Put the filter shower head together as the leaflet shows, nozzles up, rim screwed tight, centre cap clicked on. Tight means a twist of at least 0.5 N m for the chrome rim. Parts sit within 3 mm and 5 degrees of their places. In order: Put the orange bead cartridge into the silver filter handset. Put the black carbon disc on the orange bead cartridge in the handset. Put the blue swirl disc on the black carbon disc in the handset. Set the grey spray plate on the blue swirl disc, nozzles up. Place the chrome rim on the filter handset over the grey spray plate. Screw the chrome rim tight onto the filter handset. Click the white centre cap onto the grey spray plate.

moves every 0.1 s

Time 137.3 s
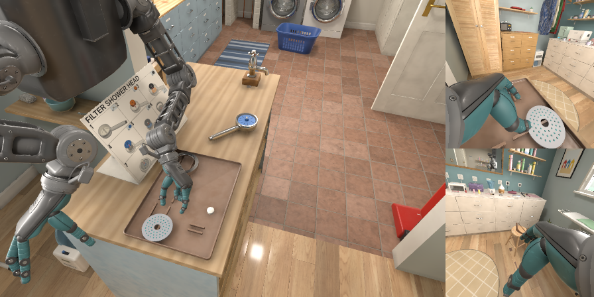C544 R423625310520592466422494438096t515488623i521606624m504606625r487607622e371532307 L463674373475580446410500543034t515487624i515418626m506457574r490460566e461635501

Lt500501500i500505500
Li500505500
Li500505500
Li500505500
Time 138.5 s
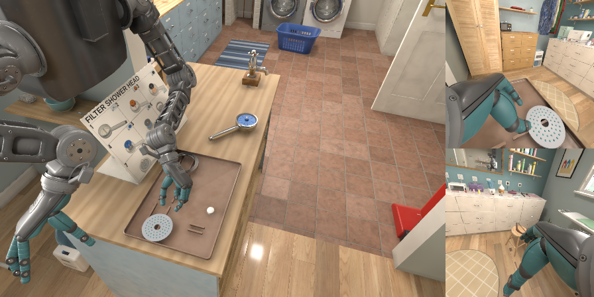C544 R423625310520592466422494438096t515488623i521606624m504606625r487607622e371532307 L463674373475580446410500543025t515488624i516438626m506457574r490460566e461635501

Li501506500
Li501507500
Li501507500
Lt500494500i500504499
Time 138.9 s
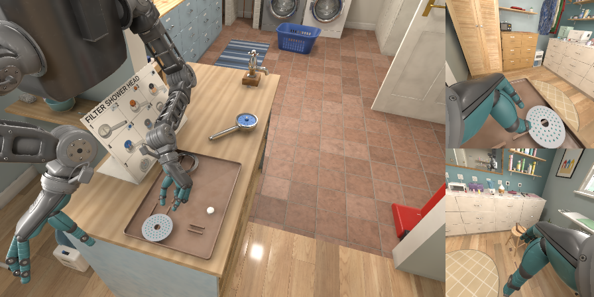C544 R423625310520592466422494438096t515488623i521606624m504606625r487607622e371532307 L463674373475580446410500543021t515488624i517446626m506457574r490460566e461635501

Lt500488499i501507497m500500498r500500498
Lt500492500i500501500m500499500r500500501
Lt499493500r500500501
Lt499495501m500500501
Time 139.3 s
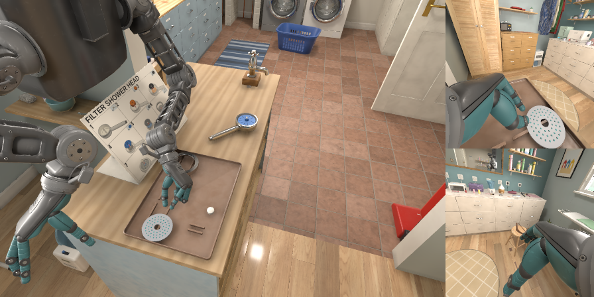C544 R423625310520592466422494438096t515488623i521606624m504606625r487607622e371532307 L463674373475580446410500543008t516479624i517453624m506456573r490460566e461635501

Lt500494500
Lt500492500
Lt500498500i498487501
L497501498501499500500t500512500i498469501
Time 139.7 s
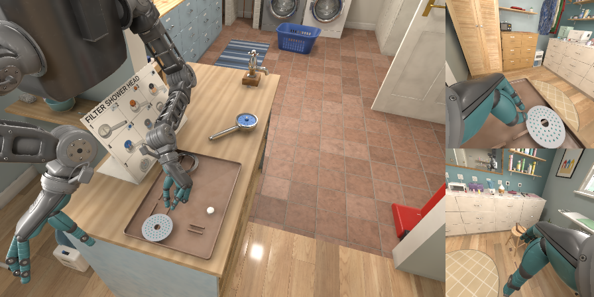C544 R423625310520592466422494438096t515488623i521606624m504606625r487607622e371532307 L463674373475580446410500543003t515471625i517448626m506457574r490460566e461635501

L494502496503499500500t500526500i499466500
L492503493504499501500t500534500i499461499
L492504492505498501500t500527499i500473498
L490504493505498500500t500517497i500482497
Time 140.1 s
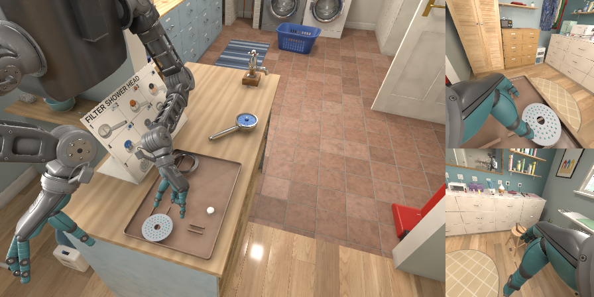C544 R423625310520592466421494438096t515488623i521606624m504606625r487607622e371532307 L460676370475583450409497541061t515505625i515401626m506457574r490460566e459636496

L489504493505499500500
L490504493505498501500
L491503492505498501500t500501500
L491503493505499500500
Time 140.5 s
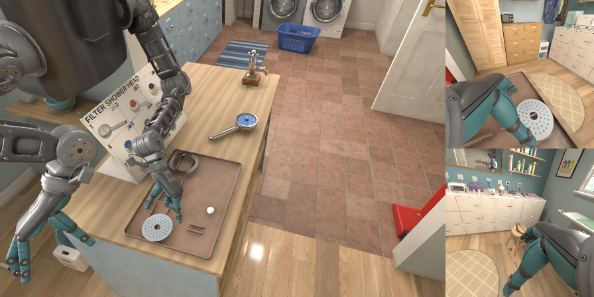C544 R423625310520592466421494438096t515488623i521606624m504606625r487607622e371532307 L457677368475585454408494538072t515512623i515394624m506457574r490460566e456637490

L492503494504499500500
L494502496503499500500
L496502497
hold
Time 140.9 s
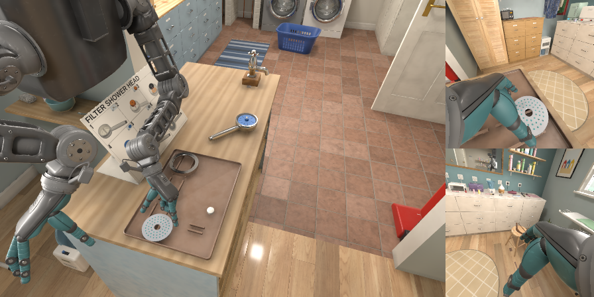C544 R423625310520592466422494438096t515488623i521606624m504606625r487607622e371532307 L453678366476588459407492537072t515512623i515394624m506457574r490460566e454637486

hold
hold
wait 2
L499502499
L499503498
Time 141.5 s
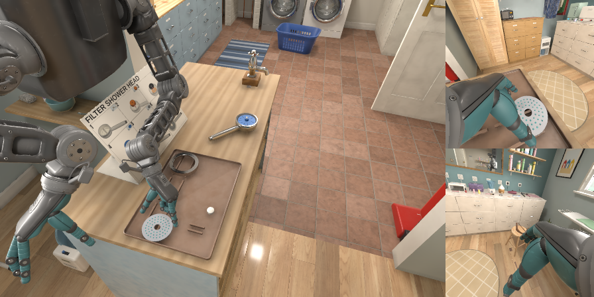C544 R423625310520592466422494438096t515488623i521606624m504606625r487607622e371531307 L453679365476588459407492537072t515512623i515394624m506457574r490460566e454637486

L498504497
L499504497
L499504497e502499496
L499504497
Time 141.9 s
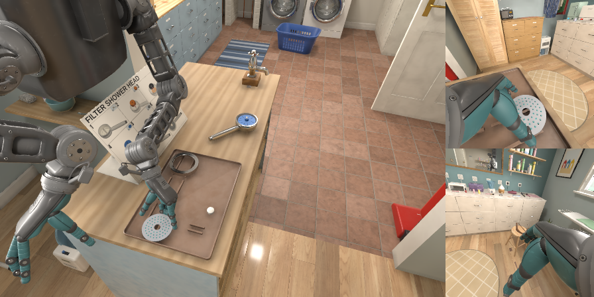C544 R423625310520592466421494438096t515488623i521606624m504606625r487607622e371532307 L453681364476588459407492537072t515512623i515394624m506457574r490460566e454637484

L499504497
L498504497
L499504497
L500505498
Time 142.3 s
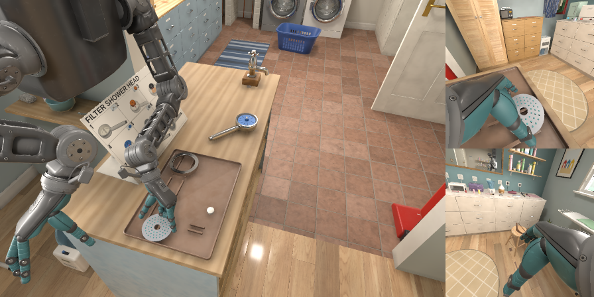C544 R423625310520592466422494438096t515488623i521606624m504606625r487607622e371532307 L452682363476588459407492537072t515512623i515394624m506457574r490460566e453637483

L500506499
L499505500
L499505500
L500505500
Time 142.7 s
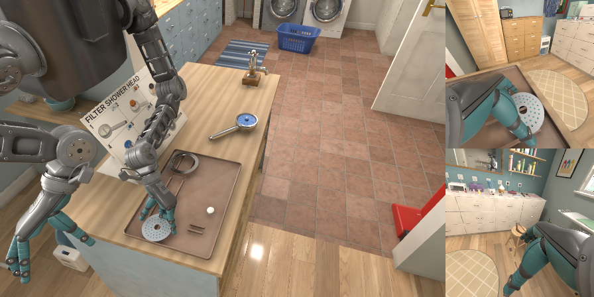C544 R423625310520592466422494438096t515488623i521606624m504606625r487607622e371532307 L452685362476588459407492537072t515512623i515394624m506457574r490460566e452637483

L500505500
L500505500
L500504500
L500500500
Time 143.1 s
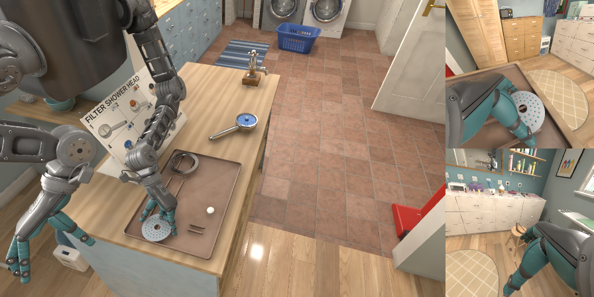C544 R423625310520592466422494438096t515488623i521606624m504606625r487607622e371532307 L452686362476588458407492537072t515512623i515394624m506457574r490460566e452637483

hold
Li500501500
hold
hold
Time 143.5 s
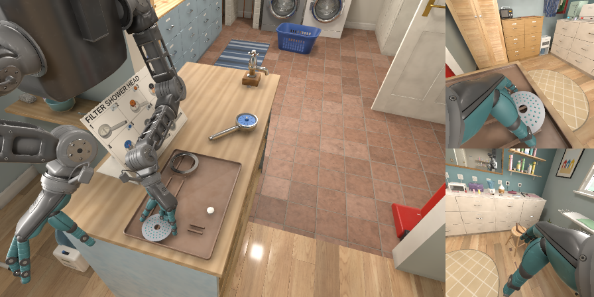C544 R423625310520592466422494438096t515488623i521606624m504606625r487607622e371532307 L452686362476588459407492537072t515512623i515394623m506457574r490460566e452637483

hold
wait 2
L499499501501500501500
L497499501
L496499501
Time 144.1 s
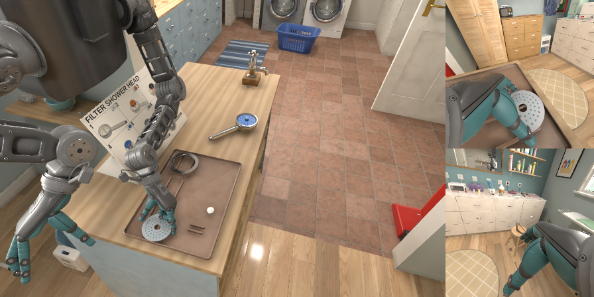C544 R423625310520592466422494438096t515488623i521606624m504606625r487607622e371532307 L451686363476588459407491536072t515512623i515394623m506457574r490460566e452637483

L495499501500499500500
L494500501499498499500
L493501501499498497500
L494501501499499496500
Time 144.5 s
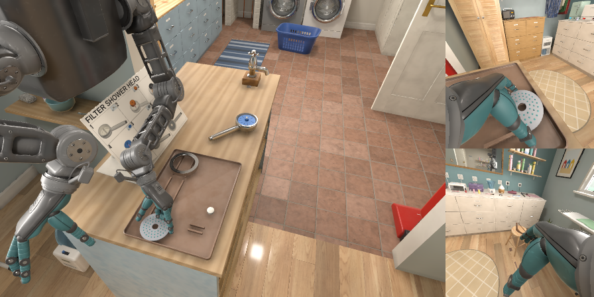C544 R423625310520592466422494438096t515488623i521606624m504606625r487607622e371532307 L449686363478588458406493534071t515512623i515395623m506457574r490460566e450638483

L495501501499499497500
L496501500499498498500
L497501500499499498500
L499501500
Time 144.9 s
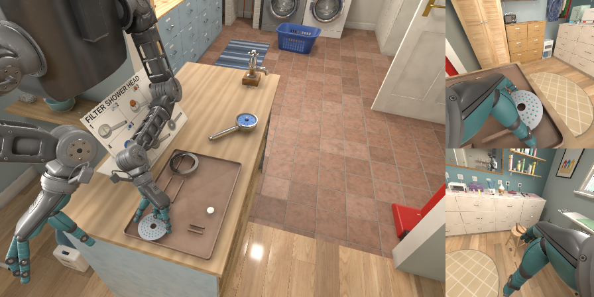C544 R423625310520592466422494438096t515488623i521606624m504606625r487607622e371532307 L447686363483588456406498533071t515512623i515395623m506457574r490460566e448639483

hold
hold
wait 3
L500500500500500498500
L499501500499500497500
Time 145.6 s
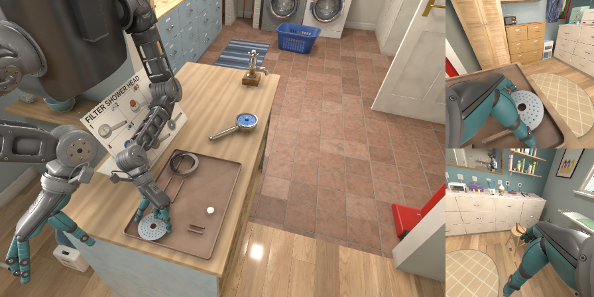C544 R423625310520592466422494438096t515488623i521606624m504606625r487607622e371532307 L448686363484588456406500533071t515512623i515395623m506457574r490460566e448639483

hold
hold
hold
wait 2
Lt500496501i500511502
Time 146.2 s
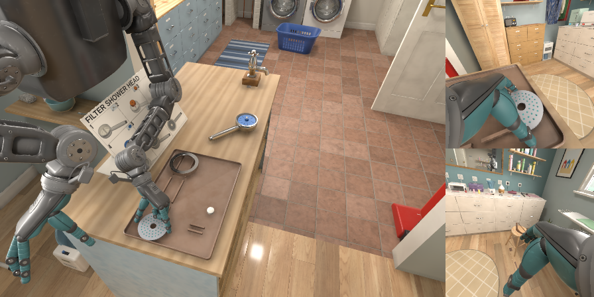C544 R423625310520592466422494438096t515488623i521606624m504606625r487607622e371532307 L447687363485588456406501533071t515512623i515395623m506457574r490460566e447639483

hold
Lt500496501i500509501
Lt500493502i500504501
Lt500488503i500507502m500500497r500500497
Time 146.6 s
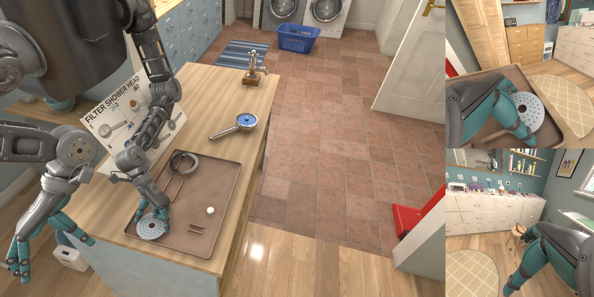C544 R423625310520592466422494438096t515488623i521606624m504606625r487607622e371532307 L447687363485588456406501533065t515510624i515402625m506457574r490460566e447639483

Li500508502
L501500500i500510502m500500497r500500497
Lt500491502m500500497r500500497
Lm500500497r500500497
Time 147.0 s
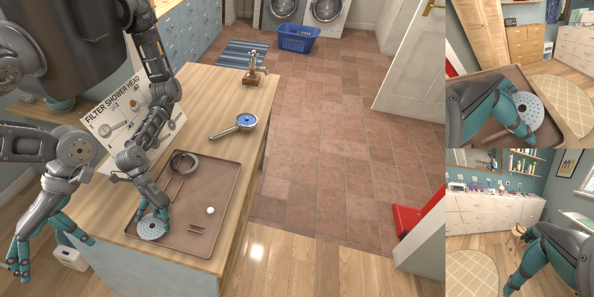C544 R423625310520592466422494438096t515488623i521606624m504606625r487607622e371532307 L448686363485588456406500533064t515508624i515402625m506456570r490460562e447639483

hold
Lm500500497r500499497
hold
L500499500
L500497499t499491502m500499498r500499499
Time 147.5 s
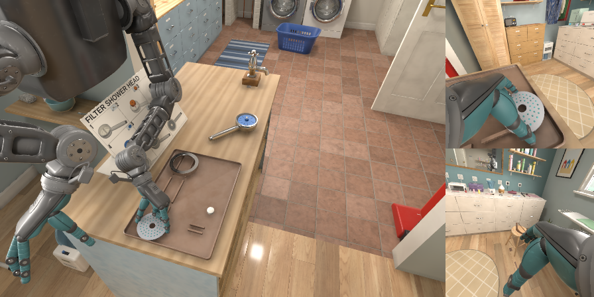C544 R423625310520592466422494438096t515488623i521606624m504606625r487607622e371532307 L448686363485588456406501533064t515508624i515402625m506456566r490459558e447639483

L500494499
L500492500
L500490500
L502486502500499500500
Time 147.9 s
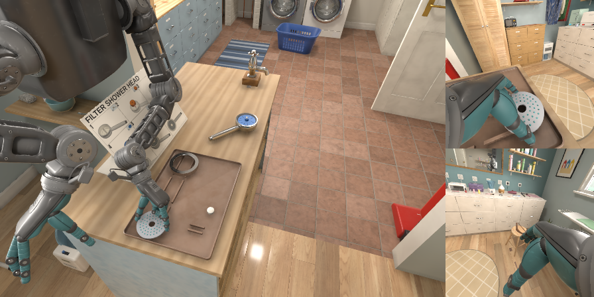C544 R423625310520592466422494438096t515488623i521606624m504606625r487607622e371532307 L448683363485588456406501533065t514508624i515402625m506455565r490458558e448639483

L509479509500498500500e508499508
L518478520501496500500e513499517
L528485531501494500500e513499527
L533493537500493500500e512499534
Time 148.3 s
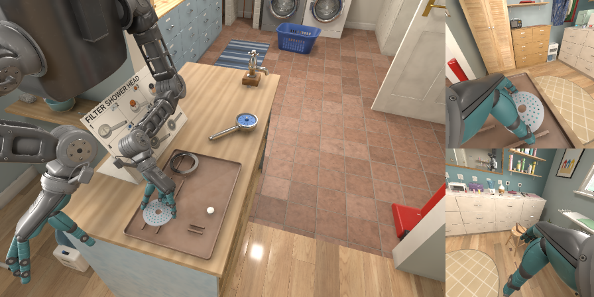C544 R423625310520592466422494438096t515488623i521606624m504606625r487607622e371532307 L455675371488589455404500528065t514508624i515402625m506455565r490458558e452639490

L534498541500492500500e511497537
L535499541500492500500e510495537
L535499540500492500500e509494536
L535499540500492500500e508493535
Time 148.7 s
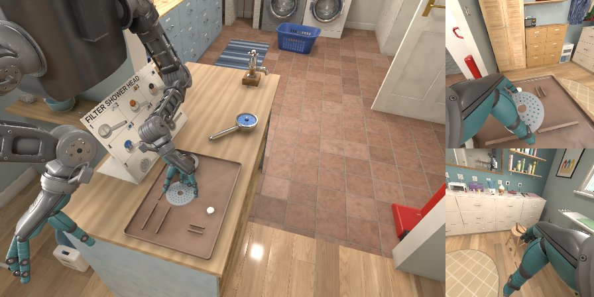C544 R423625310520592466422494438096t515488623i521606624m504606625r487607622e371532307 L471674389493588454401500516065t514508624i515402625m506455565r490458558e456637507

L535499540501492500500e508491534
L536499540501492500500e507488533
L536499540500492500500e507487533
L535499540500492500500t501491502e506486533
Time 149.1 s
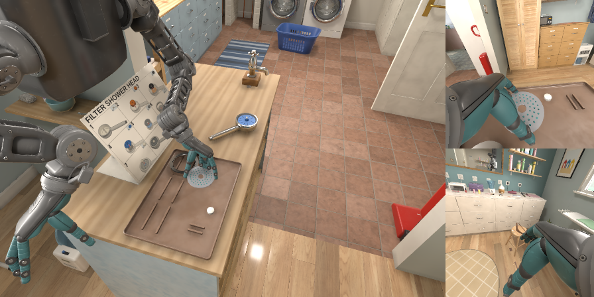C544 R423625310520592466422494438096t515488623i521606624m504606625r487607622e371531307 L484674404497589454400500506065t514508624i515402625m506455565r490458558e460632521

L535499540500492500500e506485531
L534499541501492500500e505483530
L533498543501492500500e504482531
L530498544500492500500e502480531
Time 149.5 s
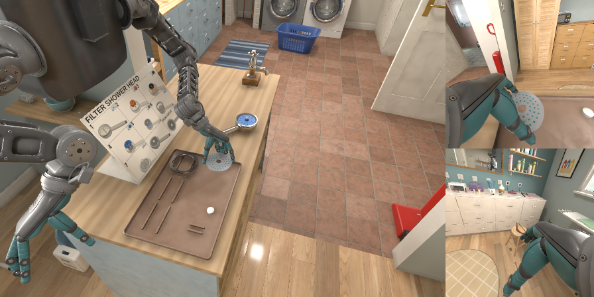C544 R423625310520592466422494438096t515488623i521606624m504606625r487607622e371532307 L500674422503589454400500494065t515508624i515402625m506455565r490458558e462625535

L527499546500492500500e500478532
L524499548501492500500e499475532
L521498549500492500500e498473532
L520498549500492500500e497471531
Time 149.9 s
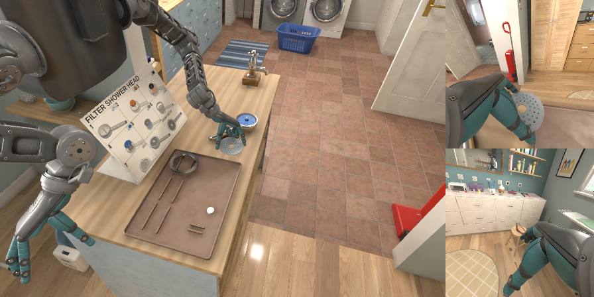C544 R423625310520592466422494438096t515488623i521606624m504606625r487607622e371531307 L512673445508589455402499480065t515508624i515402625m506455565r490458558e462614549

L519499550501492500500e498469529
L519498550501492500500
L519499550500492500500
L520498550500493500500
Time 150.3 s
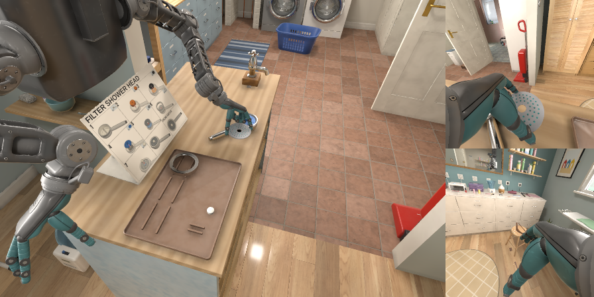C544 R423625310520592466422494438096t515488623i521606624m504606625r487607622e371531307 L521672466513589457405499469065t515508624i515402625m506455565r490458558e461600561

L520498550500493500500
L520498550501492500500
L519499550501492500500
L519498548500492500500
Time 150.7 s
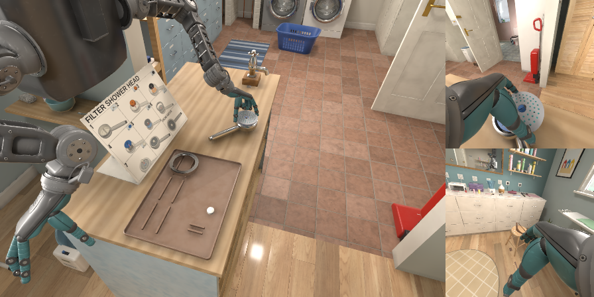C544 R423625310520592466422494438096t515488623i521606624m504606625r487607622e371531307 L530672488518589459409499458065t515508624i515402625m506455565r490458558e460585568

L518498545500493500500
L515499539500494500500
L512499530500495500500
L508499520501496500500
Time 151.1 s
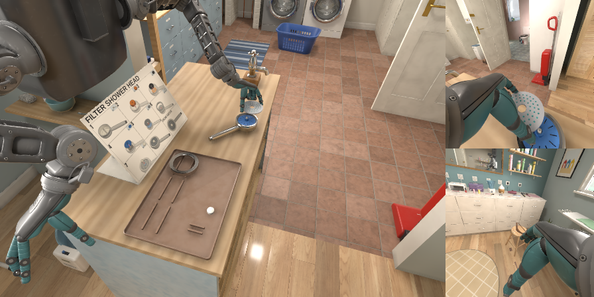C544 R423625310520592466422494438096t515488623i521606624m504606625r487607622e371531307 L536671505522589460413499450065t515508624i515402625m506455565r490458558e461575570

L504499509
hold
L500500500
hold
L499501498
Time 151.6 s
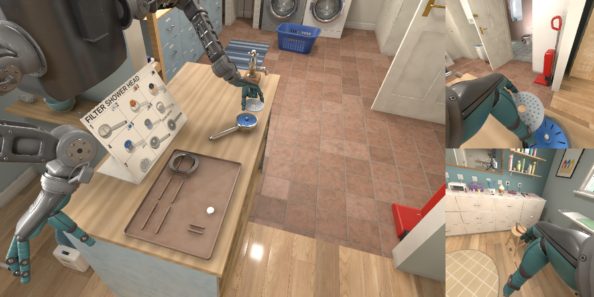C544 R423625310520592466422494438096t515488623i521606624m504606625r487607622e371531307 L538671508522590462414499449065t515508624i515402625m506455565r490458558e461574570

L495501493
L491502485
L487503477
L485504473
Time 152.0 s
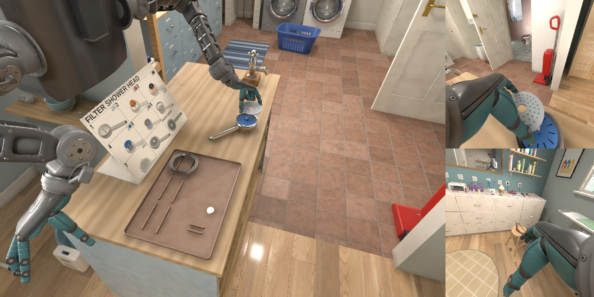C544 R423625310520592466422494438096t515488623i521606624m504606625r487607622e371531307 L534672502522590462414499449065t515508624i515402625m506455565r490458558e460578570

L487506476e500519495
L490508482
L495508490
L497508497
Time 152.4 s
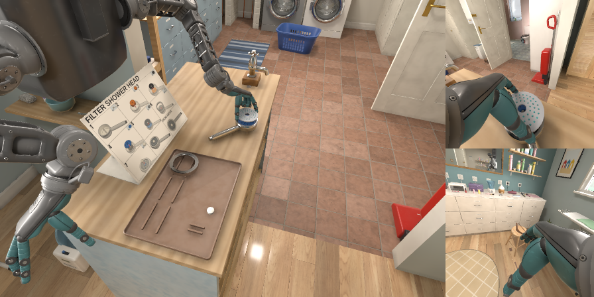C544 R423625310520592466422494438096t515488623i521606624m504606625r487607622e371531307 L530675494522590462414499449065t515508624i515402625m506455565r490458558e460585568

L499504500499500500500
L500501500
hold
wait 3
L501500501
